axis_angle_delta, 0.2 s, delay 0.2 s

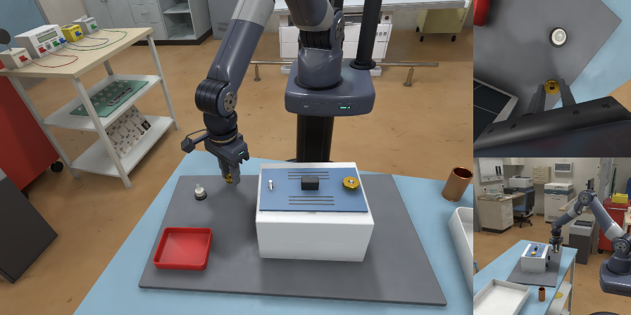R 526 -202 848, -1 0 -100, -57 -82 0, 29. Base. Camera 1026 -7 1345, -73 -25 -63, -23 97 -12

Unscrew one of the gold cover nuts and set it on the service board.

position: 0.0 0.0 -2.0; rotation: -0.01 0.01 -1.00 2.9; gripper: 4.0
base: 0.0 0.0 0.0
